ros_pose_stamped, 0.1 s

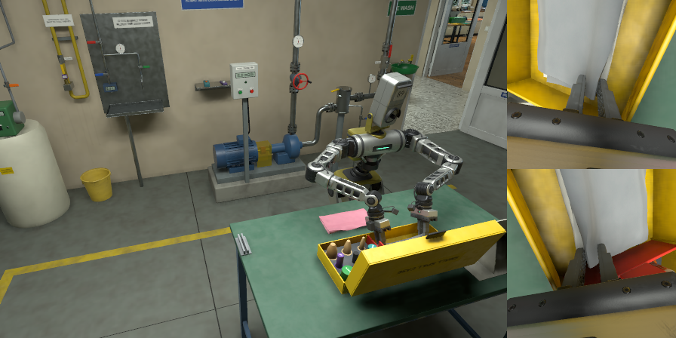R 560 -266 44, 40 10 -91, 91 1 41, 20. L 558 -49 45, 41 -11 -91, -91 -1 -41, 19. Base. Camera 1458 -1076 1037, -84 22 -49, 26 96 -2
right_pose: {position: {x: 0.5596, y: -0.2658, z: 0.0443}, orientation: {x: 0.681, y: 0.700, z: 0.182, w: 0.111}}
right_gripper: {position: 0.0196}
left_pose: {position: {x: 0.5582, y: -0.0494, z: 0.0446}, orientation: {x: -0.684, y: 0.697, z: -0.185, w: 0.110}}
left_gripper: {position: 0.0188}
base: {forward: 0.0000, left: 0.0000, turn_left: 0.000}

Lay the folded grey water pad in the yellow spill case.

right_pose: {position: {x: 0.5564, y: -0.2652, z: 0.0605}, orientation: {x: 0.685, y: 0.702, z: 0.169, w: 0.098}}
right_gripper: {position: 0.0235}
left_pose: {position: {x: 0.5542, y: -0.0496, z: 0.0607}, orientation: {x: -0.687, y: 0.698, z: -0.176, w: 0.101}}
left_gripper: {position: 0.0238}
